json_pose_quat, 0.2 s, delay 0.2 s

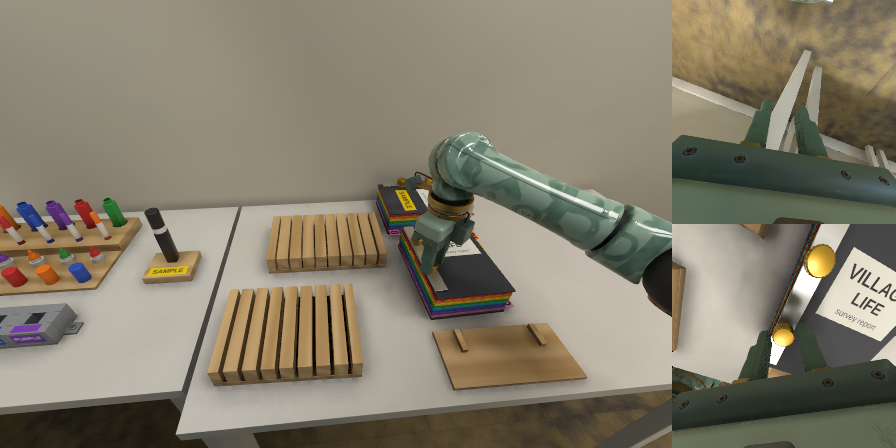R 526 -286 939, 0 0 -100, 52 -85 0, 32. L 294 149 662, 19 -22 -96, 8 97 -21, 28. Base. Head -12 37. Camera 171 -19 1337, 78 -17 -61, -21 -98 0
{"right": {"position": [0.526, -0.286, 0.939], "rotation": [0.001, 0.962, 0.272, -0.001], "gripper": 0.032}, "left": {"position": [0.294, 0.149, 0.662], "rotation": [0.102, 0.030, 0.988, -0.109], "gripper": 0.028}, "base": [0.000, 0.000, 0.000], "head": [-0.214, 0.649]}

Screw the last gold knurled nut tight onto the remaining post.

{"right": {"position": [0.526, -0.285, 0.938], "rotation": [0.000, 0.999, 0.054, -0.002], "gripper": 0.020}}
